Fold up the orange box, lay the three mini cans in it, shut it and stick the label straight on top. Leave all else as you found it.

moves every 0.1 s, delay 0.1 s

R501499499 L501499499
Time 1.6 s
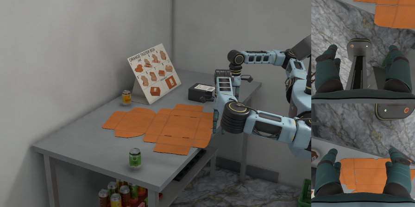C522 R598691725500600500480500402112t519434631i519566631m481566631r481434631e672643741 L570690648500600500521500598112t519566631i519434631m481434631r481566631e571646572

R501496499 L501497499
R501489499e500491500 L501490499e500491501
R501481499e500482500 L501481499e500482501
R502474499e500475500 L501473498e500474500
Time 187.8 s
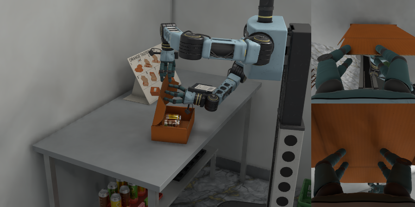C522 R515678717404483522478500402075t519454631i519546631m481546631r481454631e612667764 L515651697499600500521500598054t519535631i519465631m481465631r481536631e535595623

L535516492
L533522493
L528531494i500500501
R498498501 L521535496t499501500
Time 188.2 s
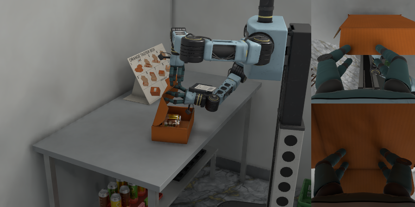C522 R516678717404483521479501402075t519454631i519546631m481546631r481454631e613667764 L525656694499600500521500598055t519535631i519464631m481465631r481536631e535596619

L513528497
hold
hold
hold
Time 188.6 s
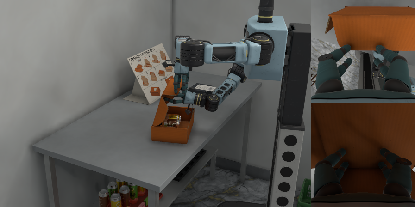C522 R515678717404483521478501402075t519454631i519546631m481547631r481454631e613667764 L529664693500600500521500598055t519536631i519464631m481465631r481536631e535600618

hold
R525511500497500491500t500507500i500495500m500493500r500505500e516501508 L500504501
R549523502495500480500t500513500i500489500m500487500r500511500e535501516 L500506503t499500499
R562529509492499468500t500513500i500488500m500488500r500512500e548498527 L501511503
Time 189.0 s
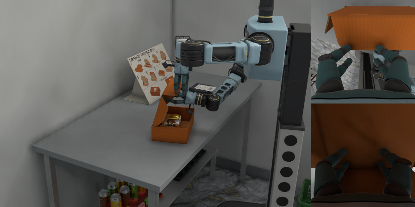C522 R519679717403488521478500402070t519458631i519544631m481544631r481456631e613667765 L529665693500600500521500598055t518536631i519464631m481465631r481536631e535600618

R558524518489497461500t500512500i500489500m500488500r500511500e547491535 L501515502i500500499
R548518528486495455500t500505500i500488500m500489500r500512500e538483543 L496521502t501500500
R541514534484494451500t500505500i500495500m500495500r500505500e526476549 L488526503
R535511539482493449500t500504500i500495500m500495500r500505500e512468554 L479529505i500503500
